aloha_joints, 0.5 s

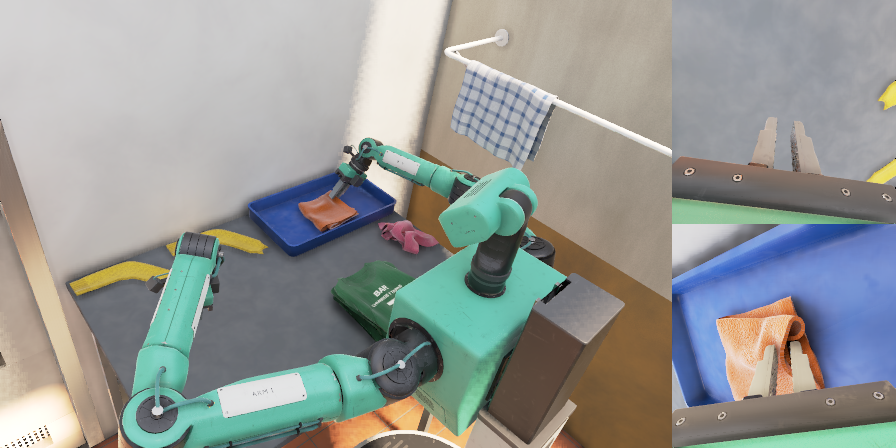R joints 77 36 -74 48 -74 72 -171, 812 -321 43, 21 51 -83, -1 -85 -52, 15. L joints 118 74 -108 118 -86 87 -67, 510 389 179, 17 0 -99, 92 -35 16, 16. Torso joints 537. Base. Camera -269 770 1100, 55 -57 -61, -67 -74 9
[2.061, 1.284, -1.883, 2.057, -1.498, 1.521, -1.171, 0.15, 1.348, 0.636, -1.288, 0.833, -1.289, 1.256, -2.988, 0.14, 0.537, 0.000, 0.000, 0.000]

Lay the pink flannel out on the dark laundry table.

[2.062, 1.284, -1.883, 2.058, -1.498, 1.521, -1.170, 0.15, 1.352, 0.670, -1.289, 0.869, -1.296, 1.243, -2.941, 0.17, 0.537, 0.000, 0.000, 0.000]
